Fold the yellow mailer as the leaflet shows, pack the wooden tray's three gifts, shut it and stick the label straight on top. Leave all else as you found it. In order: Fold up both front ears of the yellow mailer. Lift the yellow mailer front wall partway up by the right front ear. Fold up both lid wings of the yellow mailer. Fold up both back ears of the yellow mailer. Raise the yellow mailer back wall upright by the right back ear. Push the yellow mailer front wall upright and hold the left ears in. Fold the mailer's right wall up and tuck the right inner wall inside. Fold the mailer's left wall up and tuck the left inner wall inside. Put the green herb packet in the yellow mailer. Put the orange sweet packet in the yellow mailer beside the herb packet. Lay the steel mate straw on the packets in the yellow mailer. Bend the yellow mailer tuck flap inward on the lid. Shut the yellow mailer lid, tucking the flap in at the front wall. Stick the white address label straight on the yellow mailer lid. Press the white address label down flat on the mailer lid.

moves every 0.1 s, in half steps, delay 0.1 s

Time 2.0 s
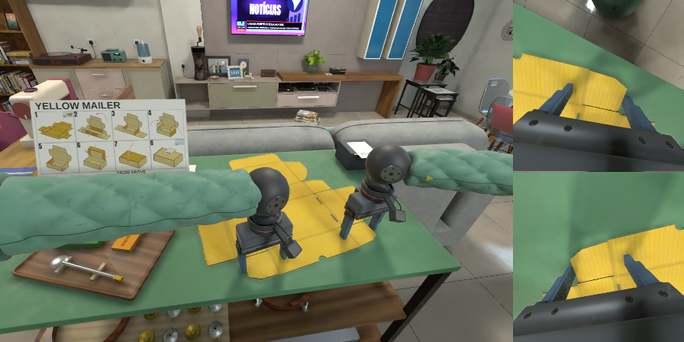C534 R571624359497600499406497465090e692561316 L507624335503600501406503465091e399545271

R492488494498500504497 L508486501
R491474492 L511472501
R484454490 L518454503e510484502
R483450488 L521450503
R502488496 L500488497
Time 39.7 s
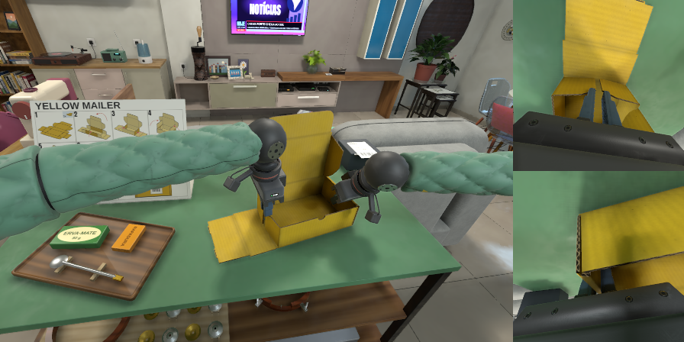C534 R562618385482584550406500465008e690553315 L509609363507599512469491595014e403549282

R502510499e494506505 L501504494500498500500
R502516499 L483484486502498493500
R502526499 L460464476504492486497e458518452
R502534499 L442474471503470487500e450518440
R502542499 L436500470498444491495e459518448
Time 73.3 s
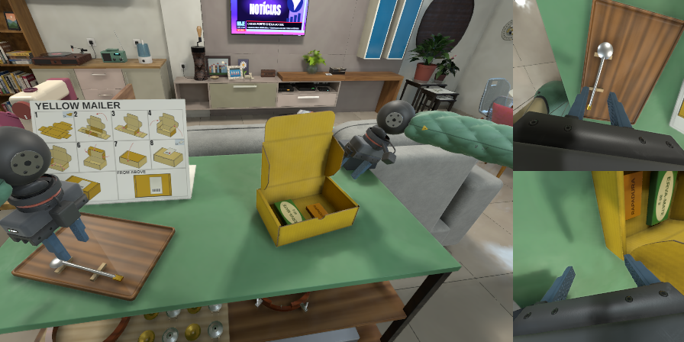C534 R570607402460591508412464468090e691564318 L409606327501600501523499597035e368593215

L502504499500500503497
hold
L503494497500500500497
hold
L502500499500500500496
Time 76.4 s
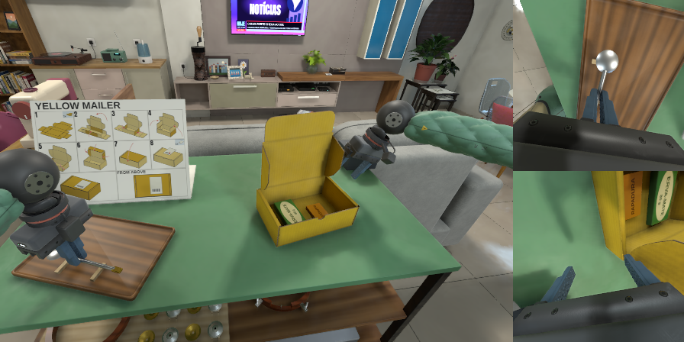C534 R570607402460591508412464468090e691564318 L409611328500600500524500597007e368594214

L627472524508474504500
L637480527510472502500
L640488527508472501500
L634490526508472501500e529424582
L633490525507472502500e537416589
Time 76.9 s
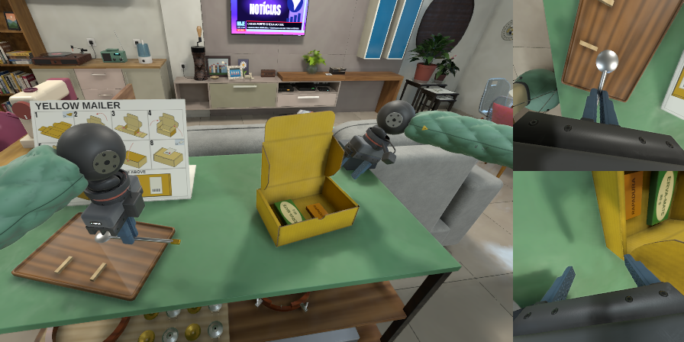C534 R571607402460591508412464468090e691564318 L440603334497600507503493600007e371579230

L633488525507474502500e544416593
L635490525510474502500e553418599
L634490526510474502500e562420602
L632490528508474501500e571422604
L632490531508476501500e581422607
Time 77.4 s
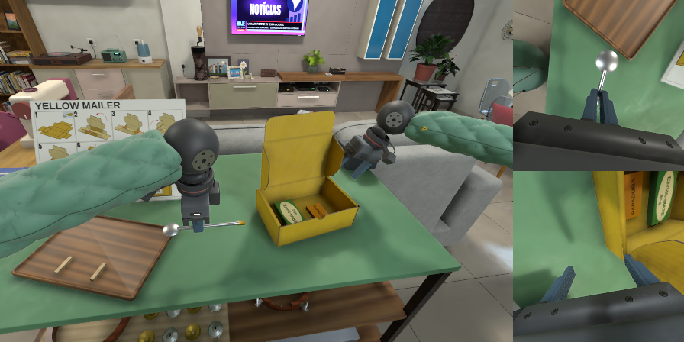C534 R571607402460591508412464468090e691564318 L474601341491599512479486597007e383557252

L626494533506484501500e586434603
L619498534e588446599
L615500535e589456595
L617498538e595462595
L614500537e597470591
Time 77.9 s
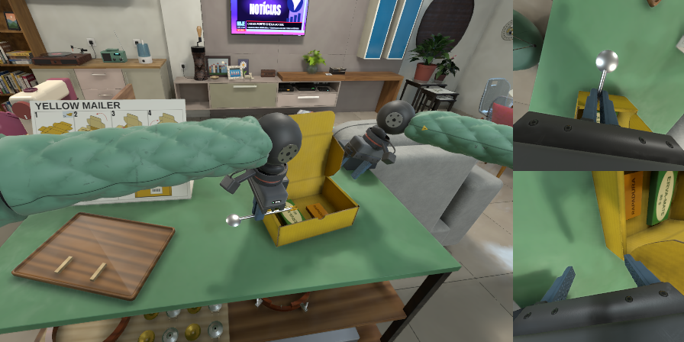C534 R570607402460591508412464468090e691564318 L506600351489598515467482593007e404539277

L617502540e601476590
L608510545e600486586
L592516548e591498578
L555512532e558504551
L519502510
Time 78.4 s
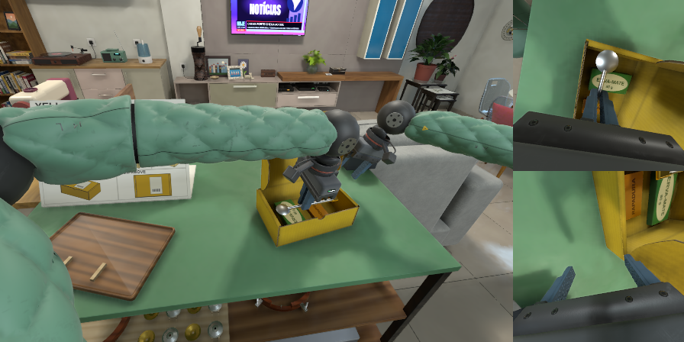C534 R571607402460591508412464468090e691564318 L534603362489598515467483593007e428533297

hold
hold
hold
hold
L498500501
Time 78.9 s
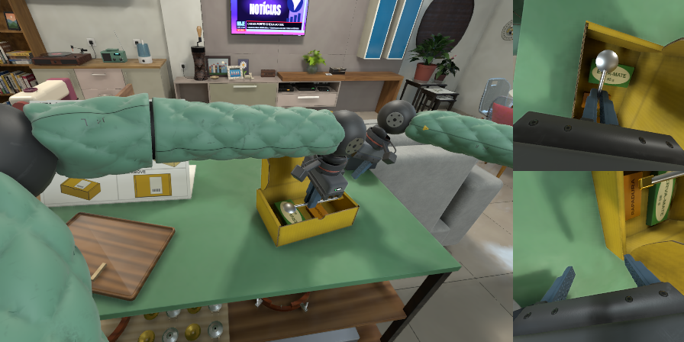C534 R571607402460591508412464468090e691564318 L537604364489598515468482593007e431532299

L497500500
hold
hold
hold
hold
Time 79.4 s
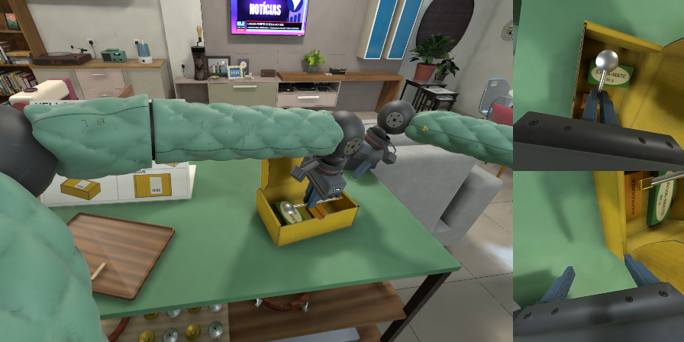C534 R571607402460591508412464468090e691564318 L536604364489598515468482593007e430533299

L500540503
L498576507500502500500e506540532
L497574505e509536529
L498542501500500500514
L500514497500500500500
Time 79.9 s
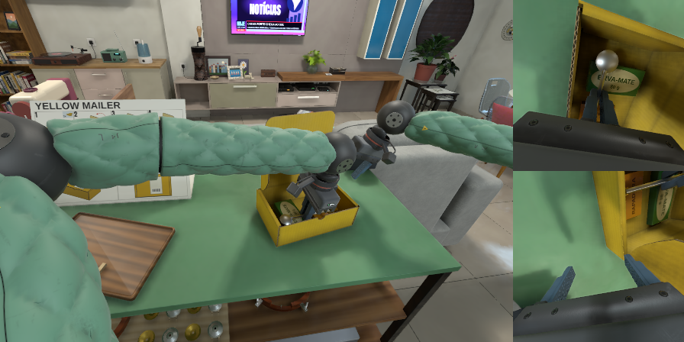C534 R571608402460591508412464468090e691564318 L536617366489598515468483593007e430537302

hold
hold
hold
hold
hold
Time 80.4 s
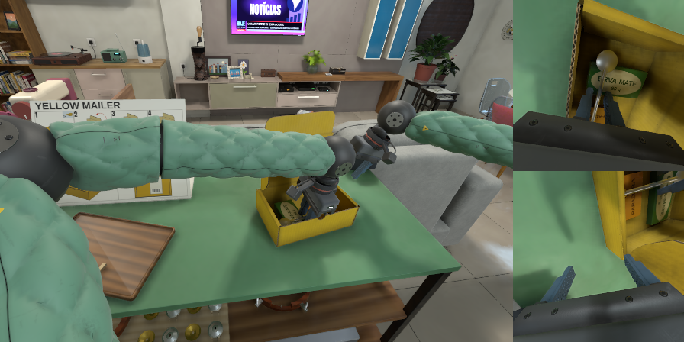C534 R571607402460591508412464468090e691564318 L536618365489598515468483593021e430538303

hold
R496502495 L504454486
R493506495 L508410478501500502503e507470486
L515382480506500501500e512456480
R499496496 L518386493508500501512e521456485
L524390529521500503500e536456493
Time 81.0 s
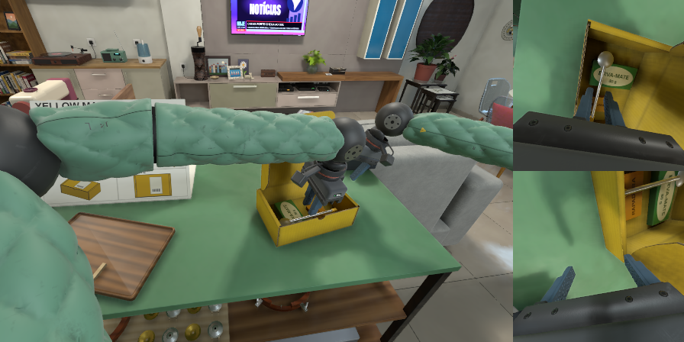C534 R570608402460591508412464468090e691564318 L537604363489598516469481593024e431532299

L531396562534500506507e549456503
L536398577536502506500e555458506
L533394571534502506500e555462506
L527394558521500503500e552470509
L523394549e551478512
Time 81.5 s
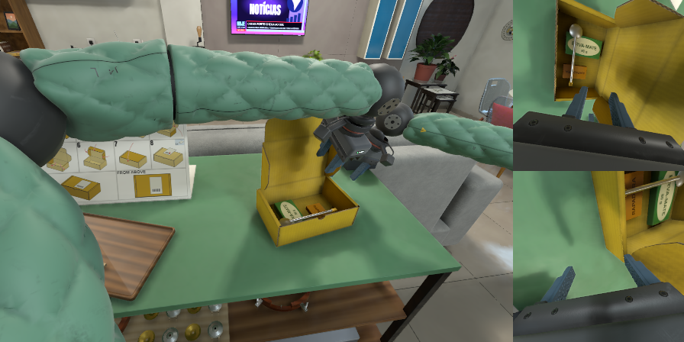C534 R570609402460591508412464468090e691564318 L545576377485591539471458586040e441519296

L520398543e551482515
L516404547e551486517
L499430568e545500525
L484460581e537516535
L482488559e523520530
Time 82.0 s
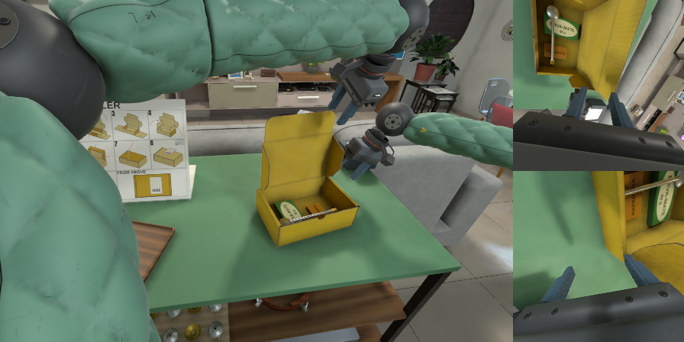C534 R570608402460591508412464468090e691564318 L549552391485589542470455584040e452513297

L489496522
hold
hold
hold
hold
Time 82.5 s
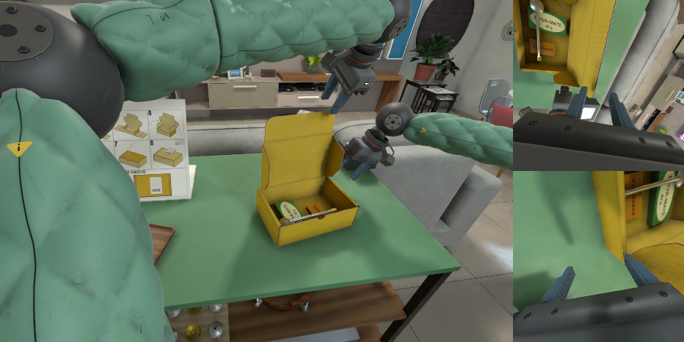C534 R570608402460591508412464468090e691564318 L547550398485589543470455584040e454514299

R497500500
hold
hold
hold
R499502498 L496532501500500500486
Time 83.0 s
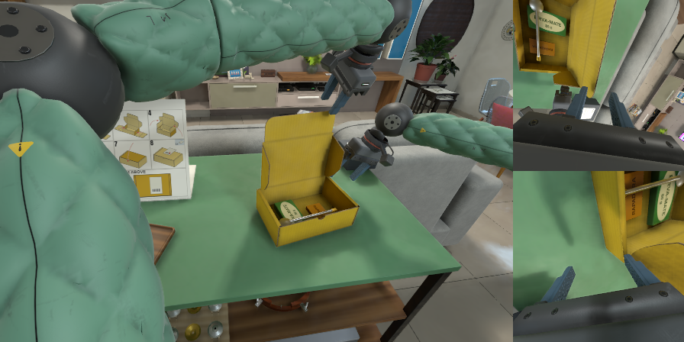C534 R570609402460591508412464468090e691564318 L547551399485589543470455584040e454514299

R497512500 L494564502500498500460
R497526500 L499560490
R497534500 L506526476503500500500e502508506
R500536497500498497500 L504512483507500502500
L497510503514500504500
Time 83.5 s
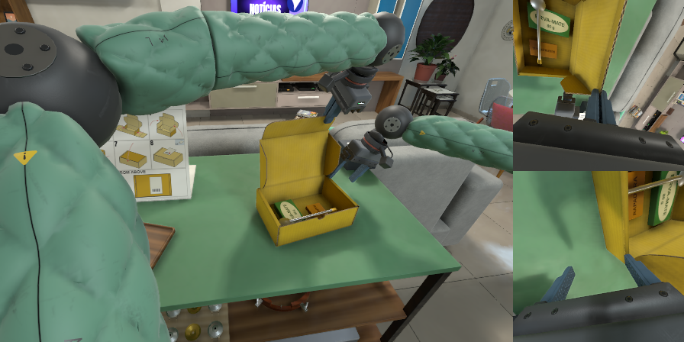C534 R569610402458590508413462469091e691566319 L547560397484589543470454584002e452517301

L491520520536500512500
R499532498 L489530527559498521500e508486491
L489538527570498525500e518482493
L491542526567500525500e526490507
L489538522558500522500e533500517
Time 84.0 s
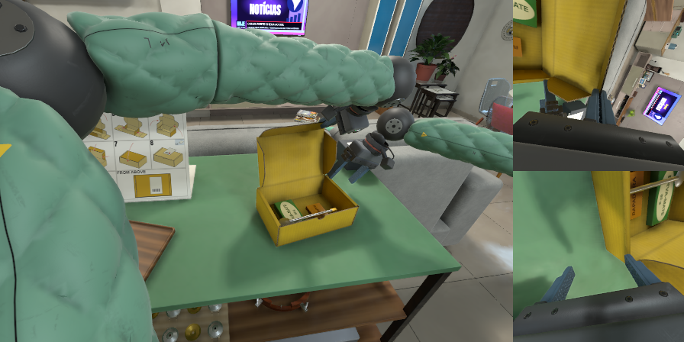C534 R570611402455589507414459469091e692568319 L546565400474562574478422558002e452512297

L493528511543498517500
L504498483505498503500
L514470454467498488500
L520460439448498481500e484492484
L518468443451500481520e490498491
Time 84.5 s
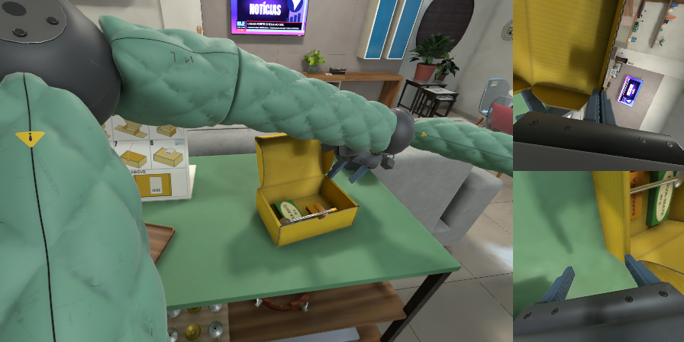C534 R570611402455589506415459468091e692568319 L546567399469544584485410541002e455510296

L514476460462500485500
L508478475470500489528
L507460474477500491500
L510444465480502491507
L507450481474502491500
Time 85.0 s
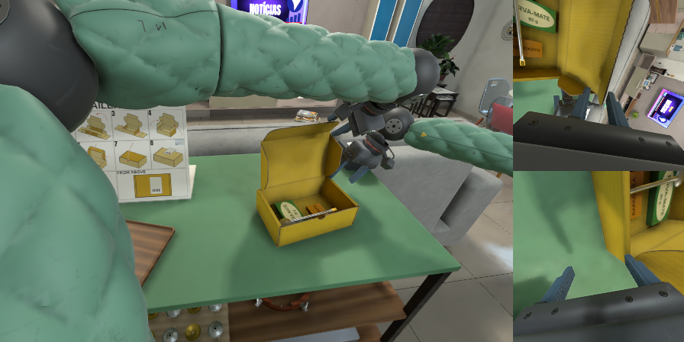C534 R570611402455589506414459468091e692568319 L550560390476572565475431568030e452509294

L499470508467500488507e513518525
L495484525463500487500e518526537
L493488529459500485514e520532543
L488498539448500481500e527552561
L483510545440500477500e537568573
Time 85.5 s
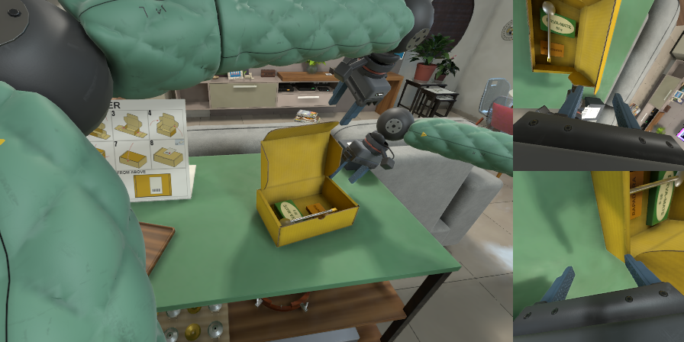C534 R570611402455589506414459469091e692568319 L551552391485590541470457585058e454512298

L487522537444500479500e538568567
L494526521459500485500e535554554
L499514506478500492500
hold
hold
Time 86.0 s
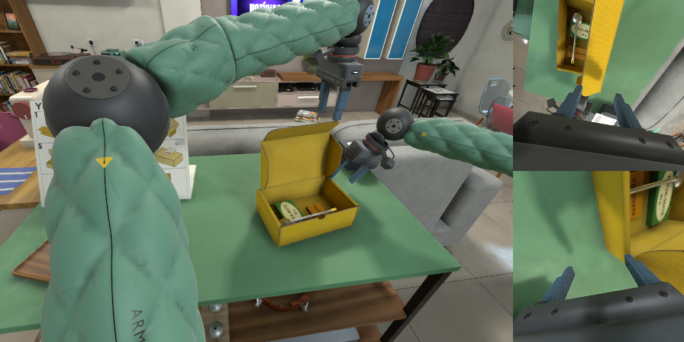C534 R570611402455589506415459468091e692568319 L549557399500600500466500594058e460525311

hold
hold
hold
L491498510500498500500
L487498519
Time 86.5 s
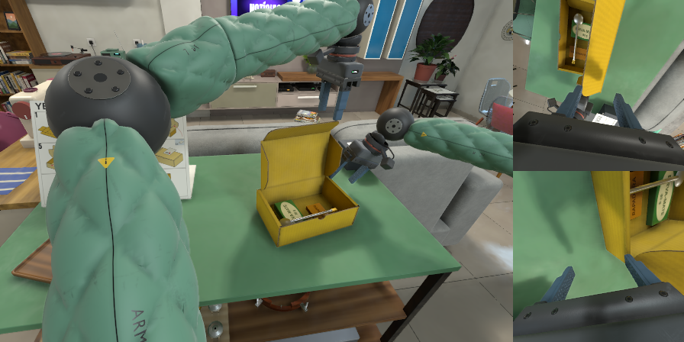C534 R570611402455589506414459468091e692568319 L549557399500600500466500594058e460525311

L493510504
L505522475
L520528439507500502500e475498489
L528532414514500504500e469486479
L532542403517500504500e468488477
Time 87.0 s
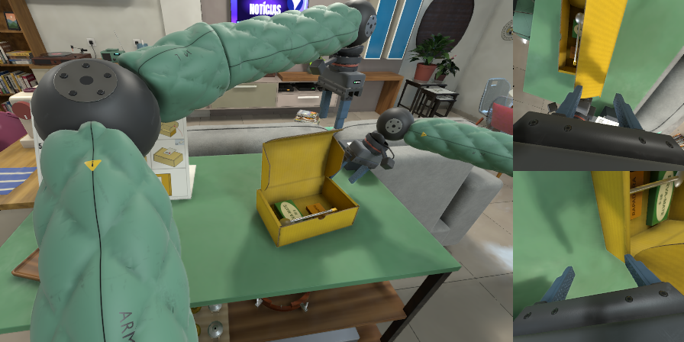C534 R570611402455589506414459468091e692568319 L550562393499600503465497594058e457525310

L531562406518500506500e474496485
L527574426515500506500e484502493
L521584441515500506500e491508502
L514586460514500504500e496516508
L506582479512500505500e500518513
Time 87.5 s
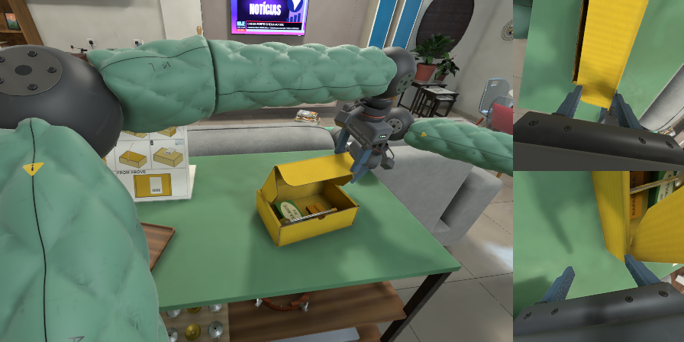C534 R570611402455589506414459469091e692568319 L558580373493598519466480592058e450522304

L499572496511500504500e504520517
L495564507512500505500e505520519
L493548511514500504500e507514515
L495540509515500506500
L495530504512500505500
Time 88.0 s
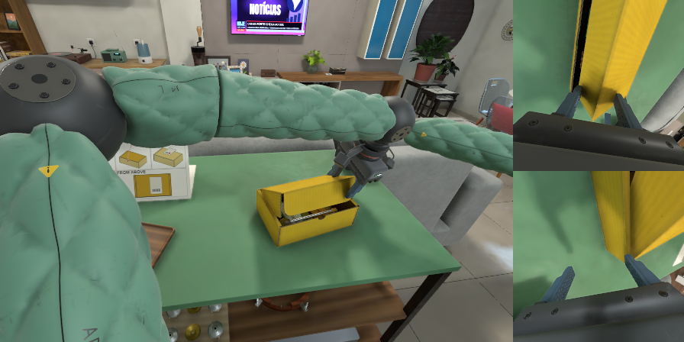C534 R570611402455589506414459469091e692568319 L558596373490595530467468589058e450524305

L499524496508500504500
L503522487496500498500
L505522478482500494500
L505524475475500492500
L507526474478500492500
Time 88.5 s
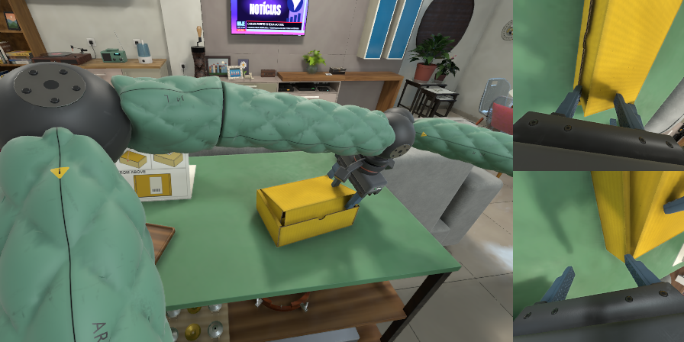C534 R570611402455589506414459468091e692568319 L559602370490596527467471590058e450526307

L506530479488500495500e501526517
L504528486e506516513
L502520493e506514511
Le505512509
hold
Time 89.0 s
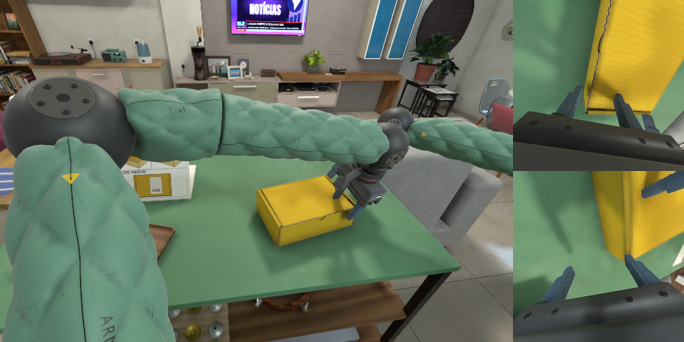C534 R570611402455589506414459468091e692568319 L560608366492598521466478592058e449530309

hold
R497484497 L499478498
R499446498502502490489e478462502 L496454498496500498497
R513438503502522506500 L484442500495500494500
R534456506502544524480 L469446500494500487493
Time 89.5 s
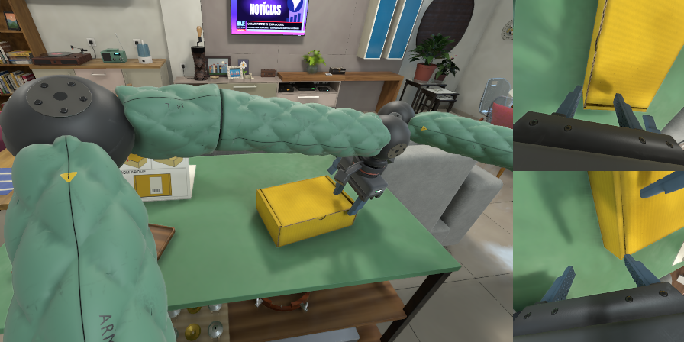C534 R569605403457590507413461470084e691565319 L560604367493598519466480592055e449529308

R550484513501554536500 L457466507492500484500
R554492520501556538491 L450480515490500482496e443540491
R555496522499558540500 L446490519489500481500e443544491
R554494520498558541490 L444488518489500481496e444544489
R554490518499556540500 L445488515489500481500
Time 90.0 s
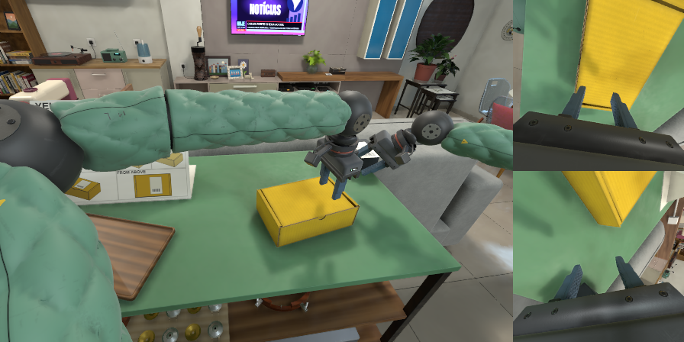C534 R582602407440573533426434511052e709568307 L548597370508599511464493593043e434534303

R555490519499556540490e546508459 L445486515489500481496
R557492518498554538500e539496460 L446486516489500481500
R554494518498552538491e530498467 L449488514490500482496
R549496519498552535500e527532480 L452488514490500482500
R548498520498552535494e525580495 L452488514490500482495
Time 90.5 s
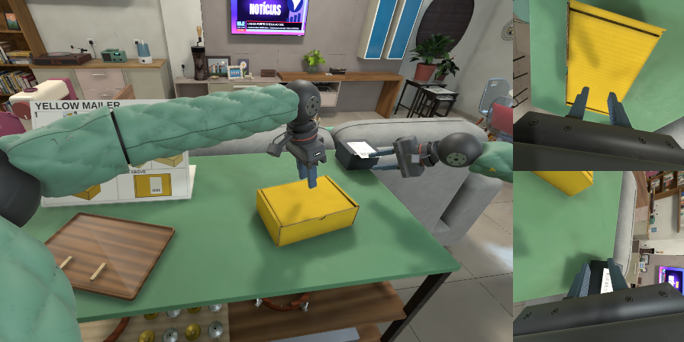C534 R597600413441553562466415540032e722568294 L535593374525597502464508593035e420545298

R538512536499542530500e510590512 L449488517490500482500
R525532558500526518500 L449486517490500482500
R511530554501514507500 L459488510491500486500
R501516526 L480496504
R500498503
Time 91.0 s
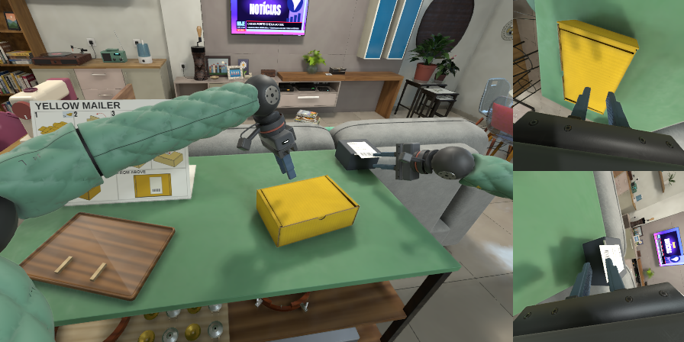C534 R604606424451544576493412547026e724583295 L523591379539592494466521592030e411553294

hold
hold
hold
R496502524498500501497
R496500545 L499498498
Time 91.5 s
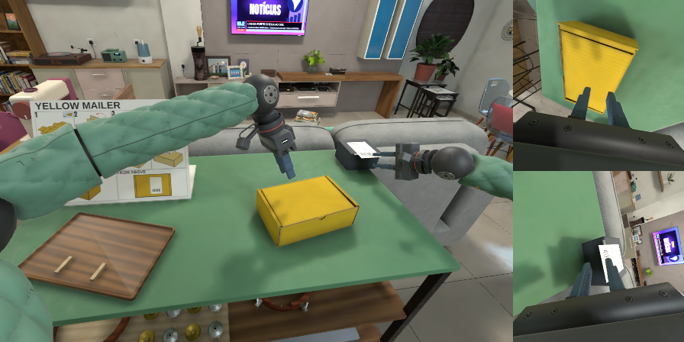C534 R604605424451544576493412546026e724584296 L523591378539592494466520592030e411553294

R495492538
R497484518501498502477
R501482504
R503486503
R500502500499502498500
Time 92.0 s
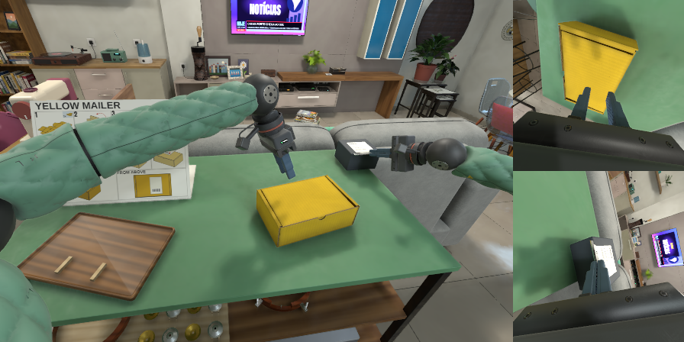C534 R603602431450543575493411546000e720583300 L523591378539592494466520592030e411553294

hold
hold
hold
R501476502486500499500e480470514 L499512496499500498485
R499444506476500496500 L496528495499500498470
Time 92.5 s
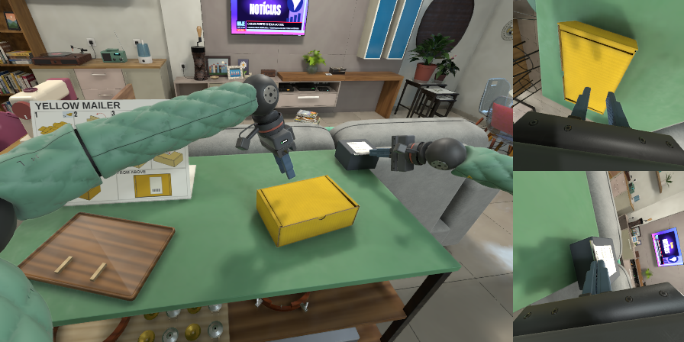C534 R603602431451544575493412546000e720583300 L523591378539592494466520592030e411554294

R497406513472500495500 L493538495e499518508
R488396507472500495500 L495532494
R466408481479498497500 L498518494
R439442449486494499500
R423472426493492498500
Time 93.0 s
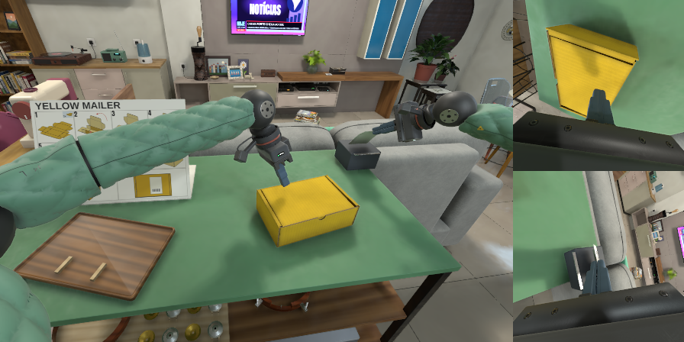C534 R599582430451561563489424565000e712568304 L522599378539592493466521592000e409557294

R416488414499492498500e482482510
R413498411500492500500e484484508 L502498499
R410498408500492500500e481486511
R413500411500492500500e477492516
R412498410500490500500e473488517
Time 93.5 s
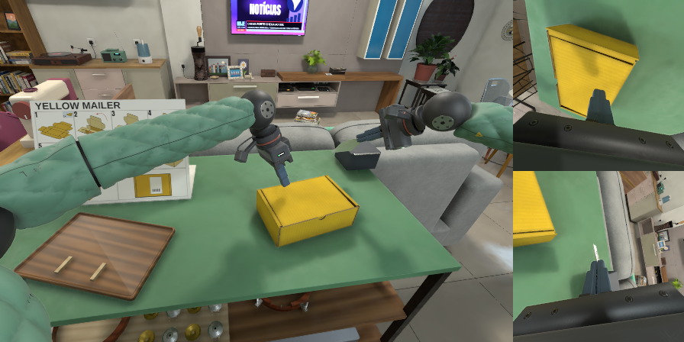C534 R577580409448562559484426565000e709561305 L522599378539592493466521592000e409557294

R412498410498490501500e470486520
R413500408498490501500e465486521
R412498410500492500500e462484524
R416500411500492500500e459488526
R417510413500492500500e456490529
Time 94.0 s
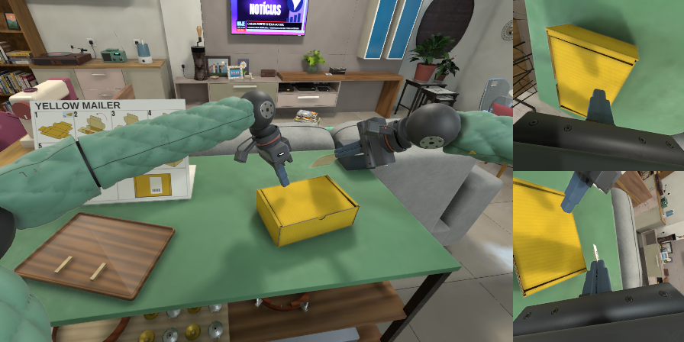C534 R553580386443562554479426564000e702556308 L522599378539592493466521592000e409557294

R430520425500492500500e462498526
R457516455
R489504483
R502498496
hold
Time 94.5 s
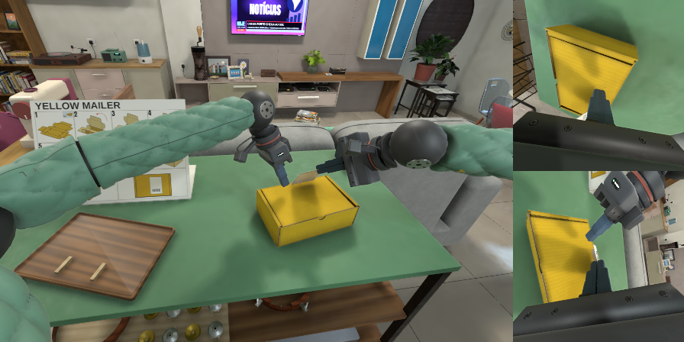C534 R541583374441562552477426563000e695553311 L522599378539592493466521592000e410557294

hold
hold
R503496497 L502496496
hold
hold
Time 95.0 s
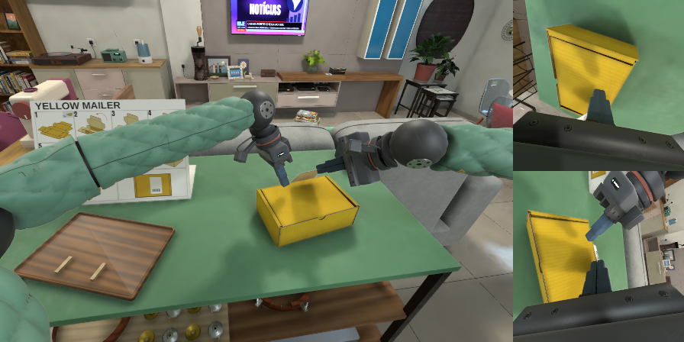C534 R541583374441562552477426563000e695553312 L522599378539592493466521592000e409557294

hold
hold
R505512491
R507528484502502499500
R511538475
R513538471 L507498499
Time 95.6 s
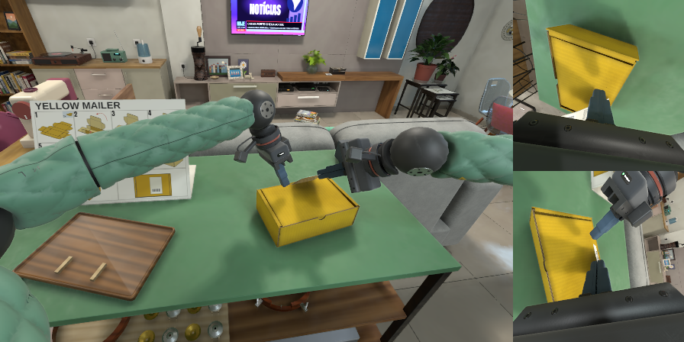C534 R542587372442562553477425563000e696554311 L522599378539592493466521592000e409557294

R514542467e513522500 L530504508
R513548469 L555512516
R511548478 L564518520501500502500
R508544485 L552522516e545504541
R504526489 L532526510e529508528
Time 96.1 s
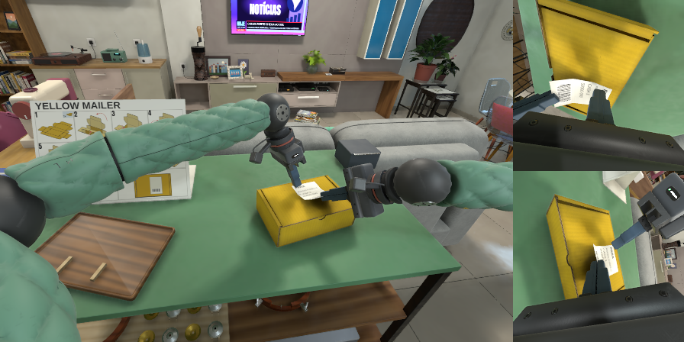C534 R545599365442562553477425562000e700559311 L532602381539592493466521592000e416556300

R501508492500500500513 L514526501e515514518
L500516497
R499498496499500498500
hold
hold
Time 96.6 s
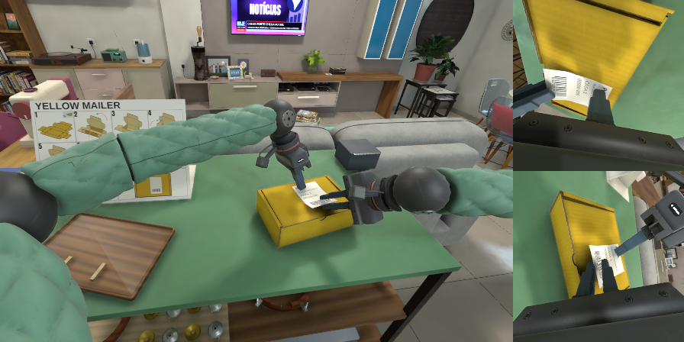C534 R545602364442562553477426563013e700561311 L535605382539592494466520592000e418557302

hold
hold
R509496480
R513494469500500500495
R509486498500498503500e503496495
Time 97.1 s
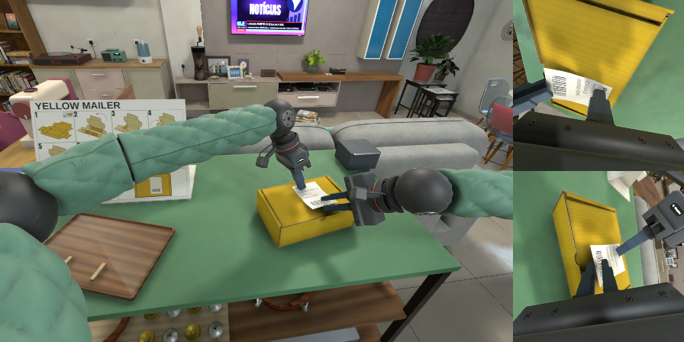C534 R546602362442563553477426563013e701561311 L535605382539592494466520592000e418557302

R496480542500498503487e491498508
R480488576e469508526
R471502584e457516536
R476518565e463520531
R486522540e477520522
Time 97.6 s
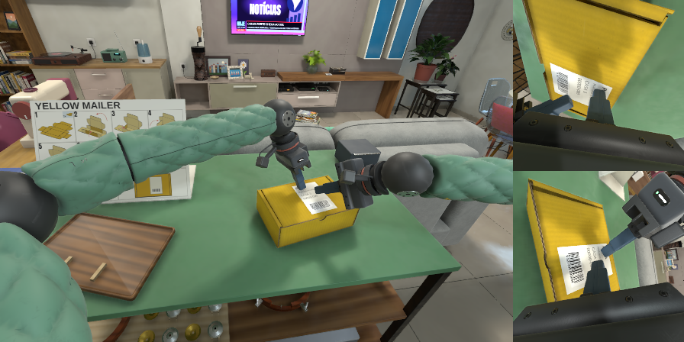C534 R542601376441562552477426563000e697561314 L535605382539592494466520592000e418557302

R496516511
R504508492
R513502471
R518502456
R519502448
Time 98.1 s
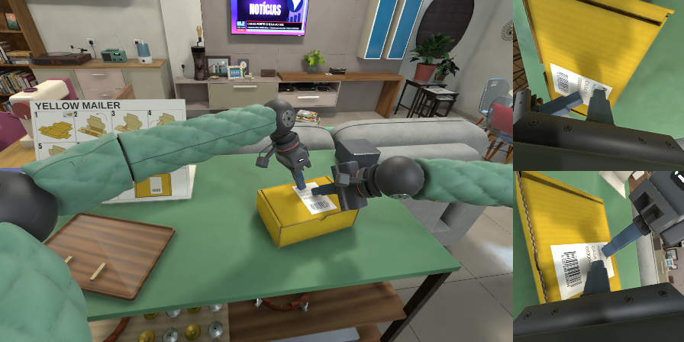C534 R543604376441562552477425562000e696564315 L535605382539592494466520592000e418557302

R519502448e520502486
R519500451
R515500456
R509500474
hold
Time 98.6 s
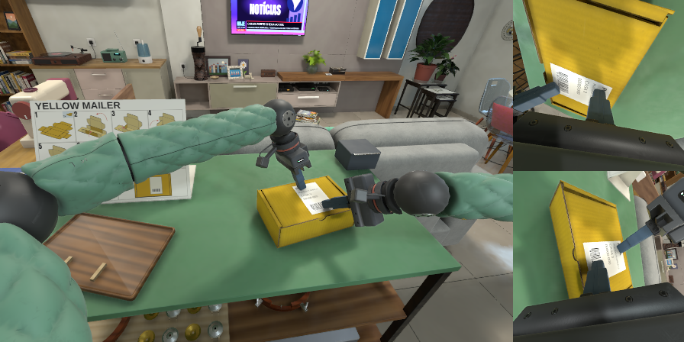C534 R547604364441562552477425562000e702564311 L535605382539592494466520592000e418557302

hold
hold
R501482492 L500486497
R510466487500498500520 L495460494500500500520
R536446491 L467434483e487484482
R563434497500500500540 L436422470500500500536e466484463
